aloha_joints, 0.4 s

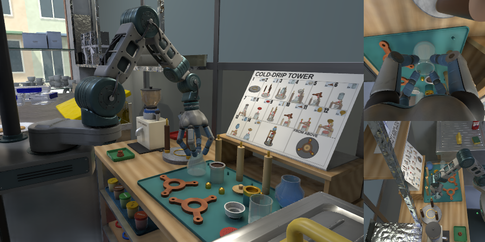R joints 40 -55 27 114 17 41 50, 536 -96 856, -1 -23 -97, 70 -70 16, 42, tips 0 -30 157, 32 0 157, 0 31 158, -29 0 157. Torso joints 584. Base. Camera 19 -871 1192, 49 84 -23, 86 -50 0
[0.701, -0.960, 0.480, 1.996, 0.292, 0.710, 0.876, 0.26, 0.000, -0.030, 0.157, 0.032, 0.000, 0.157, 0.000, 0.031, 0.158, -0.029, 0.000, 0.157, 0.584, 0.000, 0.000, 0.000]

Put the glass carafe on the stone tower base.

[0.688, -1.080, 0.211, 2.113, 0.335, 0.824, 0.690, 0.17, 0.000, -0.014, 0.151, 0.009, 0.000, 0.147, 0.000, 0.007, 0.147, -0.009, 0.000, 0.148, 0.584, 0.000, 0.000, 0.001]
